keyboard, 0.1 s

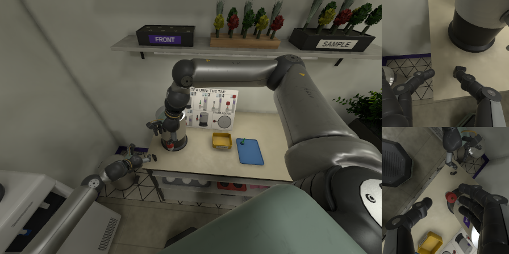R -115 470 380, -32 95 4, -62 -24 75, 46, tips 0 -33 145, 23 31 146, 0 31 146, -23 31 146. L -271 689 416, 21 65 73, 97 -1 -26, 36, tips 0 27 145, 23 -102 129, 0 -26 146, -23 -102 129. Base. Head -25 47. Camera 783, 0 73 68, 100 0 0

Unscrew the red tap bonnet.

R> a2 f18 w8 i2 l4
